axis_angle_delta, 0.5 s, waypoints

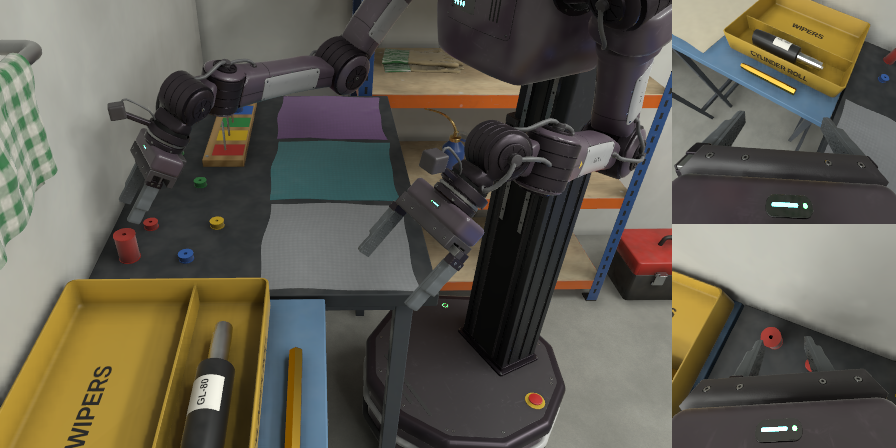R 713 -122 886, 57 1 -82, 2 -100 0, 57. L 442 262 934, 71 0 -71, 0 -100 0, 110. Base. Camera 773 734 1422, -38 -72 -58, -89 46 1

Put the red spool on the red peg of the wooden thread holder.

right position: 2.4 2.6 -5.5; rotation: 0.01 0.01 1.00 1.5
left position: 0.0 0.0 0.0
base: 0.0 0.0 0.0
